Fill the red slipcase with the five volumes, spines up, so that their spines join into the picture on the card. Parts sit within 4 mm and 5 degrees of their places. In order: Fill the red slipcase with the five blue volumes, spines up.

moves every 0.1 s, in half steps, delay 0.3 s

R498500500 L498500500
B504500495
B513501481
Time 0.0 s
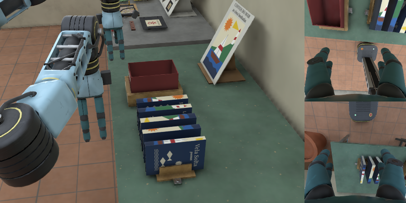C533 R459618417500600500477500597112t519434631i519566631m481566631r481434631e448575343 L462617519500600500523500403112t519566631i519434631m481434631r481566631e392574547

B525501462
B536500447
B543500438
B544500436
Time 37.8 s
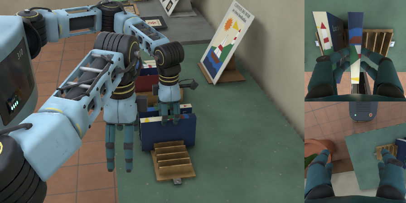C533 R480618393500600500506500600112t519434631i519566631m481566631r481434631e448575325 L507656471500600500515500401022t519519631i519481630m481480631r481520630e459593530

L498488500i500539474m500540473
L498470500
L498438500
L496410499
L496390499
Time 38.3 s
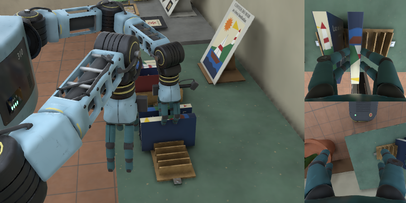C533 R480618393500600500506500600112t519434631i519566631m481566631r481434631e448575325 L507656471500600500515500401019t519517629i519482630m481482630r481518630e459593530

L498384502
L496382512
L494388525502498500500
L487408553500484500500
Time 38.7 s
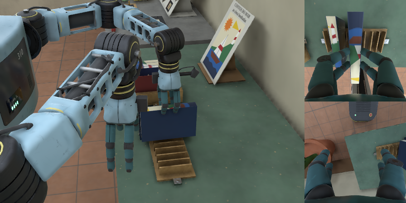C533 R480618393500600500506500600112t519434631i519566631m481566631r481434631e448575325 L507641471500600500515500401019t519517629i519482630m481482630r481518630e459587531

L483434576500466500500e461474540
L482464594500428502500
L481484600500396502500
L481494602500372502500
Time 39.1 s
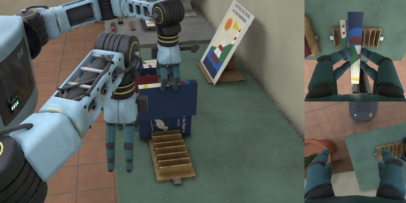C533 R480618393500600500506500600112t519434631i519566631m481566631r481434631e448575325 L506624477501600500519500402019t519517629i519482630m481482630r481518630e455582535

L479498602502364500500
L479498600502362500500
L479498600502364500500
L479498600500364500500
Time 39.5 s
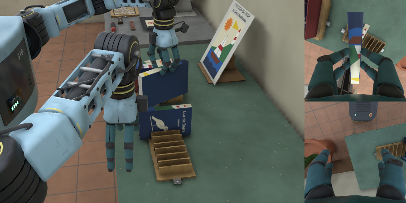C533 R480618393500600500506500600112t519434631i519566631m481566631r481434631e448575325 L503621494500600499572499430019t519517629i519482630m481482630r481518630e445582544

L479498600500364500500
L479498600502362502500
L479496600502362502500
L479496600502362502500
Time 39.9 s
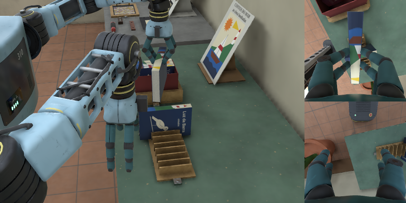C533 R480618393500600500506500600112t519434631i519566631m481566631r481434631e448575325 L500621511501600499600499504019t519517629i519482630m481482630r481518630e434584550

L479498598500364500500
L479498600500364500500
L480498596502370500500
L483498576502394500500
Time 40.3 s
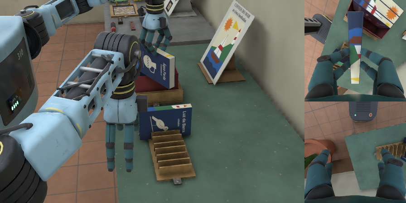C533 R480618393500600500506500600112t519434631i519566631m481566631r481434631e448575325 L497621528500600500565500576019t519517629i519482630m481482630r481518630e426585553

L487498553502424500500
L494496525502458500500
L496496510
hold
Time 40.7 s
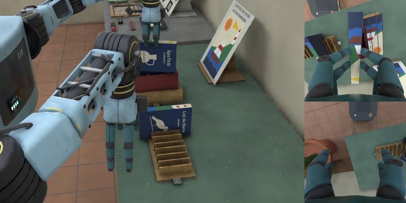C533 R480618393500600500506500600112t519434631i519566631m481566631r481434631e448575325 L494621544500600500498500600019t519517629i519482630m481482630r481518630e421586555

hold
hold
hold
L496496497i500540473r500462477
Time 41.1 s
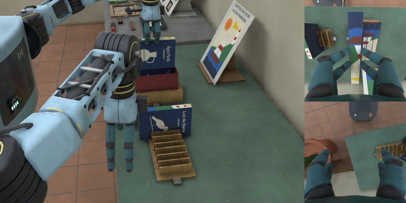C533 R480618393500600500506500600112t519434631i519566631m481566631r481434631e448575325 L494621546500600500485500599019t519517629i519482630m481482630r481518630e421586555

hold
L497496495
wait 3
L501504506498500498500
L504510515
L507520521
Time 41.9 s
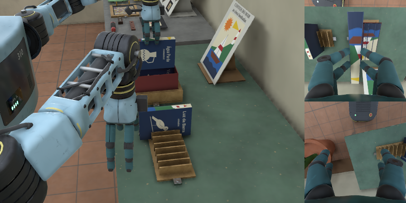C533 R480618393500600500506500600112t519434631i519566631m481566631r481434631e448575325 L494621546500600500486500599019t519517629i519482630m481482630r481518630e421586555

L507528521498502500500
L503536517
L498542510
L497554508500500498500
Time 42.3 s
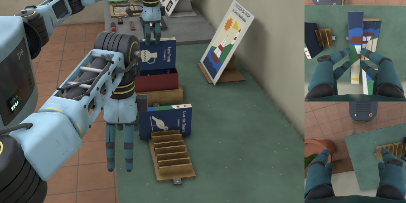C533 R480618393500600500506500600112t519434631i519566631m481566631r481434631e448575325 L495623549500600499486501599019t519517629i519482630m481482630r481518630e421587555

L495566505
L495578507
L495582507
L495574507
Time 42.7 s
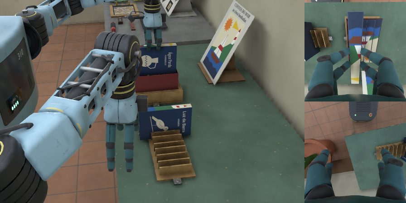C533 R480618393500600500506500600112t519434631i519566631m481566631r481434631e448575325 L495632551501600498486502599019t519517629i519482630m481482630r481518630e419588555

L495562503
L496544501
L498530500
L496516499
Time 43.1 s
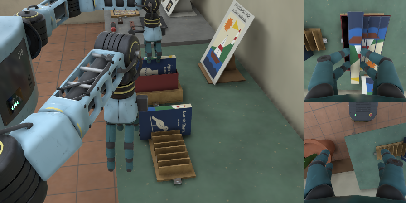C533 R480618393500600500506500600112t519434631i519566631m481566631r481434631e448575325 L495644552501600498486502599019t519517629i519482630m481482630r481518630e418589555

L498506498t500476488i500540472m500540472
hold
hold
hold
